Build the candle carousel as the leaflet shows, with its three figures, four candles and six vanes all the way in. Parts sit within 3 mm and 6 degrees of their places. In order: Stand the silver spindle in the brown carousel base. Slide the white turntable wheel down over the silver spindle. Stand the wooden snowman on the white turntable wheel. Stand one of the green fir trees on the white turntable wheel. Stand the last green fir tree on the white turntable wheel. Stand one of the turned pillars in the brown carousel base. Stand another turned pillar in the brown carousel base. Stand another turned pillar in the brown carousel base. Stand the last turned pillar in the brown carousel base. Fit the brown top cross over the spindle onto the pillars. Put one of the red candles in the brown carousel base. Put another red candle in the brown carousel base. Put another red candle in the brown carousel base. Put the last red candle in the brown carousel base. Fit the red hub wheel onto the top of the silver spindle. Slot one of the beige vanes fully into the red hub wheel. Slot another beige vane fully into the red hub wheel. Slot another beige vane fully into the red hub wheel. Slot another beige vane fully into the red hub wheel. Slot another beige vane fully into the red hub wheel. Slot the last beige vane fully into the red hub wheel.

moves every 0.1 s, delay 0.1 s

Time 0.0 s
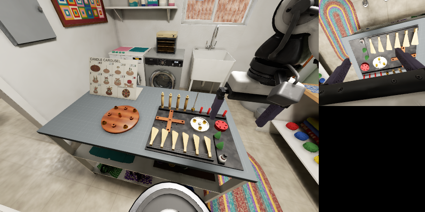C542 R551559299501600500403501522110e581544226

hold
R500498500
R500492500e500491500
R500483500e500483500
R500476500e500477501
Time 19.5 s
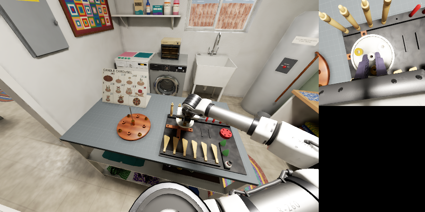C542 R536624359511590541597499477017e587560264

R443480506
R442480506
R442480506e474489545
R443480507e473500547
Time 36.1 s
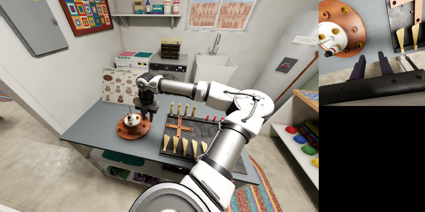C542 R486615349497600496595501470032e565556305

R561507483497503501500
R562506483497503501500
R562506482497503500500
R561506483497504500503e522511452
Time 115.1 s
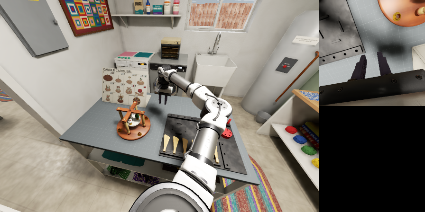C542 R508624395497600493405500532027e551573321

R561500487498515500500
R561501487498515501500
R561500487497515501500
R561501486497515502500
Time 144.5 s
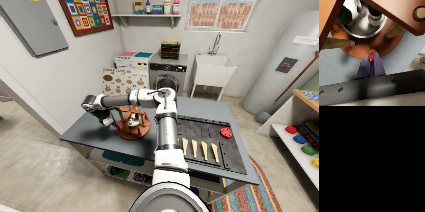C542 R432639359526595516553499415011e505571336

R500505500
R500504500
R500502500500501500516
hold
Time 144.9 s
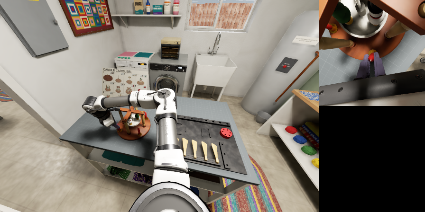C542 R432641359526595516553500415011e504572336

hold
hold
hold
hold
R497488498
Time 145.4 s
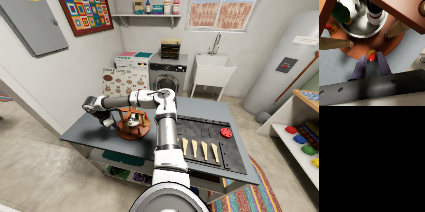C542 R432641359527595516552500415027e504572336

R494477496
R492469493500499500500
R494470490500498501500
R502475483499497501500
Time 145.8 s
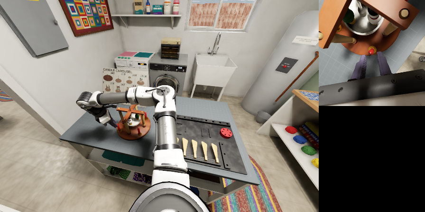C542 R429632357526595516553500415027e503568336

R513481474499496501504
R525489464499494502500e532494496
R536495458498494502510e543497494
R546500463498493502500e552500491
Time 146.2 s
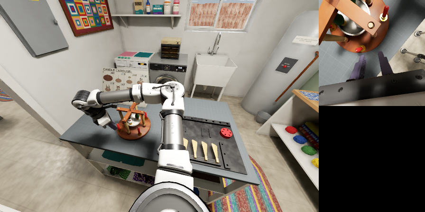C542 R436625345523596517559501419037e511563334

R552502473498493502506e558500486
R558504485497493502500e565504480
R562505493497493502505e568508473
R563505500497493502500
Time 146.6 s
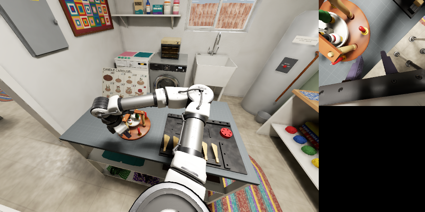C542 R458626335518597517567500426048e534563328

R563505503497492502506
R563505506497492502500
R562504507498492502506
R562504508498492502500
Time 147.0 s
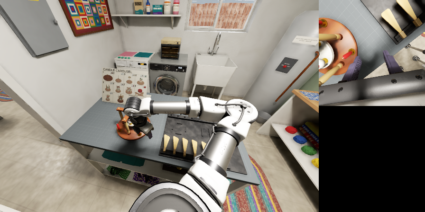C542 R484628336513598514575500434060e562567311

R562505508498492502506e545514442
R562505508498492501500e538516443
R562505508498492501505e529514446
R562505509497492501500e523511450
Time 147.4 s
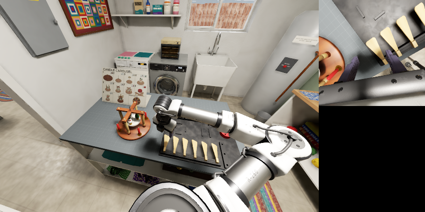C542 R510630339508599513582500443071e581573287

R563505509497492501506e517508454
R563505508498492501500
R563505508498492501505
R563504509498492501500
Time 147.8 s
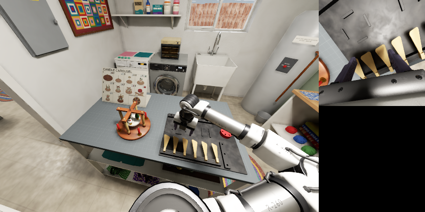C542 R536632342505599509588500453082e589577267

R563505509498492501500
R563506508498492500500
R563506508498493500500
R562506508498493500500
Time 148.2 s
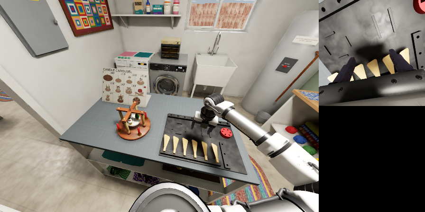C542 R563634345502600506593500463082e591579257

R563507509497493500500
R563508509498494500500
R562510509498494500500
R557513508498495500500
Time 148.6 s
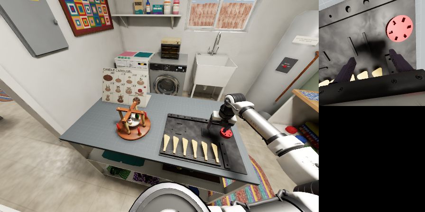C542 R589637348500600502596501472082e591580256

R550516509499496499500
R536516507499497499500
R523514505
R510508503500499499500
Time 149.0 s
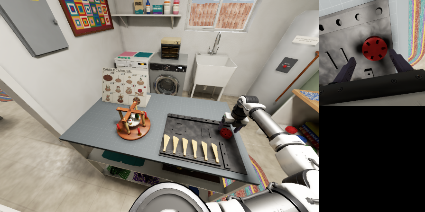C542 R607643350499600500597501477082e590582261

hold
hold
hold
R500509501
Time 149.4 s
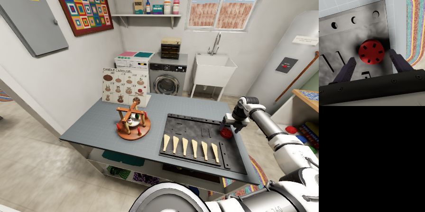C542 R609645351500600500597500478082e590583263

R499519501e499514501
R499522501
R499517501500500499500
R500510500
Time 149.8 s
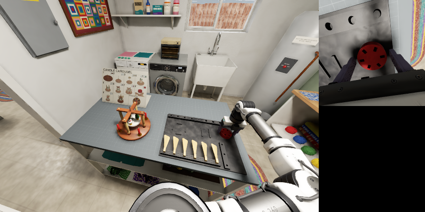C542 R609652351500600500597500478082e590588263

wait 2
R500499500500500500460
R500500500500500500460
R500500500500500500460
hold
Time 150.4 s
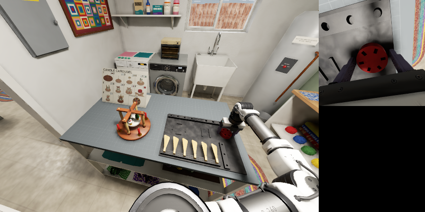C542 R609654351501600500597499478082e590589263

R500500500500500500460
R500500500500500500490
R500500500500500500490
R500500500500500500490
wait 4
R499489500
